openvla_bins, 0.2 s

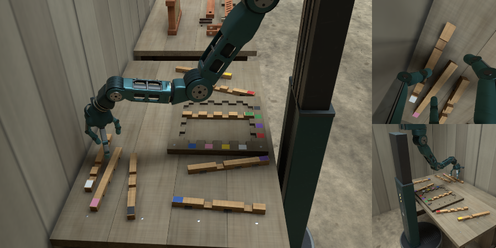R -301 62 1322, -3 79 61, 99 11 -9, 94, tips 0 -14 153, 66 38 153, -66 38 152. Base. Camera 890, -4 -80 -60

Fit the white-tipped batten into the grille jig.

121 146 119 128 119 123 164 128 128 128 128 128 128 128 128 128 128 128 128
